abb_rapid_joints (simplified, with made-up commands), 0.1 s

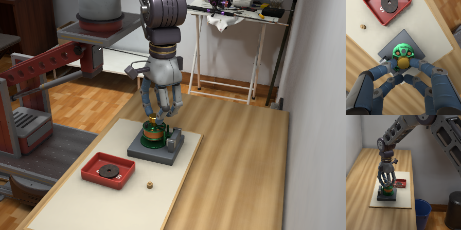R joints 48 48 85 0 47 168, 691 -480 108, 0 0 -100, -81 59 0, 24, tips 18 -19 147, 18 20 147, -18 7 143, -18 -7 143. Torso joints 450. Base. Camera 964 -1209 561, -27 82 -51, 94 34 4
MoveAbsJ [48.3,47.7,85.2,0.0,47.1,168.0], v10, fine, tool0;
g_MoveTo 23.6;
Set_thumb [18.3,-19.4,146.8];
Set_index [18.4,20.2,146.6];
Set_middle [-18.4,7.3,142.9];
Set_ring [-18.4,-6.8,142.9];
Set_torso [450.4];
Set_base [0.0,0.0,0.0];

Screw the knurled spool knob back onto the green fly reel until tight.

MoveAbsJ [48.4,47.3,86.1,0.0,46.6,156.7], v40, fine, tool0;
g_MoveTo 23.7;
Set_thumb [18.3,-20.4,146.8];
Set_index [18.4,20.4,146.5];
Set_middle [-18.4,8.2,142.9];
Set_ring [-18.4,-7.7,142.8];
Set_base [-0.2,0.0,0.0];
